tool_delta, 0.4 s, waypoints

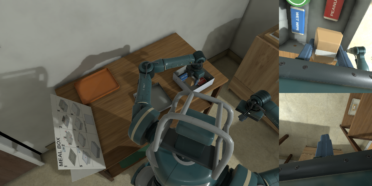R 476 937 423, 0 100 1, -78 0 62, 0. L 270 986 729, -1 100 0, 53 0 -85, 54. Base. Camera 1075, -6 83 55, 100 8 0

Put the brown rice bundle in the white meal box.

R500500500 L502501564500500500490 B500500500
